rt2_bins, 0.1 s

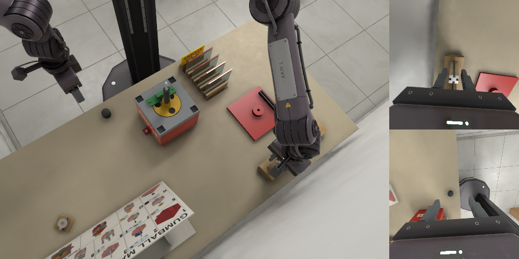R 357 -204 1002, 0 0 -100, -91 -42 -1, 70. L 648 363 897, 0 0 -100, -87 -49 0, 34. Base. Camera 816 9 1783, -34 13 -93, 18 98 7

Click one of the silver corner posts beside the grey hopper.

0 128 128 128 128 128 128 92 128 128 128 128 128 128 255 128 128 128
